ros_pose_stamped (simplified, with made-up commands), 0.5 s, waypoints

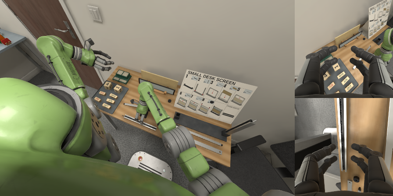R 347 182 813, -33 0 -94, 94 0 -33, 38, tips 18 -27 146, 18 27 147, -18 27 147, -18 -27 147. L 484 440 1101, 60 -47 -64, -61 -79 1, 34, tips 19 25 146, 18 -25 146, -18 -25 146, -18 25 146. Base. Camera 96 31 1543, 49 21 -85, 40 -92 0
right_pose: {position: {x: 0.3474, y: 0.1816, z: 0.8133}, orientation: {x: -0.696, y: -0.698, z: 0.118, w: 0.118}}
right_gripper: {position: 0.0377}
right_thumb: {thumb_x: 0.0184, thumb_y: -0.0269, thumb_z: 0.1463}
right_index: {index_x: 0.0184, index_y: 0.0268, index_z: 0.1465}
right_middle: {middle_x: -0.0184, middle_y: 0.0268, middle_z: 0.1465}
right_ring: {ring_x: -0.0184, ring_y: -0.0268, ring_z: 0.1465}
left_pose: {position: {x: 0.4838, y: 0.4400, z: 1.1015}, orientation: {x: 0.857, y: -0.293, z: 0.399, w: 0.140}}
left_gripper: {position: 0.0337}
left_thumb: {thumb_x: 0.0187, thumb_y: 0.0250, thumb_z: 0.1464}
left_index: {index_x: 0.0184, index_y: -0.0247, index_z: 0.1464}
left_middle: {middle_x: -0.0184, middle_y: -0.0247, middle_z: 0.1464}
left_ring: {ring_x: -0.0184, ring_y: 0.0248, ring_z: 0.1464}
base: {forward: 0.0000, left: 0.0000, turn_left: 0.000}

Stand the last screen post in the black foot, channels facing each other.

right_pose: {position: {x: 0.3331, y: 0.1797, z: 0.7708}, orientation: {x: -0.696, y: -0.698, z: 0.117, w: 0.117}}
right_index: {index_x: 0.0184, index_y: 0.0262, index_z: 0.1466}
right_middle: {middle_x: -0.0184, middle_y: 0.0262, middle_z: 0.1466}
right_ring: {ring_x: -0.0184, ring_y: -0.0263, ring_z: 0.1466}
left_pose: {position: {x: 0.4839, y: 0.4397, z: 1.1013}, orientation: {x: 0.857, y: -0.293, z: 0.399, w: 0.140}}
left_gripper: {position: 0.0339}
left_thumb: {thumb_x: 0.0187, thumb_y: 0.0244, thumb_z: 0.1463}
left_index: {index_x: 0.0184, index_y: -0.0245, index_z: 0.1463}
left_middle: {middle_x: -0.0184, middle_y: -0.0245, middle_z: 0.1463}
left_ring: {ring_x: -0.0184, ring_y: 0.0244, ring_z: 0.1463}
